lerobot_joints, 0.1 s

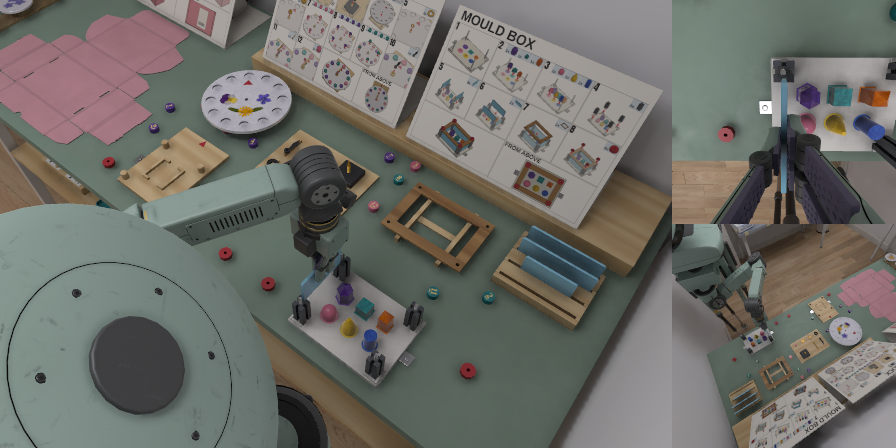R joints -112 103 74 127 70 95 -32, 479 261 124, 0 0 -100, 25 -97 -1, 4. Torso joints 617. Base. Camera 188 -180 987, 35 47 -81, 80 -60 0
{"j1.pos": -111.7, "j2.pos": 103.2, "j3.pos": 73.7, "j4.pos": 126.5, "j5.pos": 69.9, "j6.pos": 95.0, "j7.pos": -31.9, "grip.pos": 3, "t1.pos": 617.4, "forward.pos": 0.0, "left.pos": 0.0, "turn_left.pos": 0.0}

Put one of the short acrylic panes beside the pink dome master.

{"j1.pos": -111.8, "j2.pos": 102.8, "j3.pos": 74.4, "j4.pos": 127.0, "j5.pos": 70.7, "j6.pos": 94.5, "j7.pos": -32.1, "grip.pos": 0, "t1.pos": 617.4, "forward.pos": 0.0, "left.pos": 0.1, "turn_left.pos": 0.0}
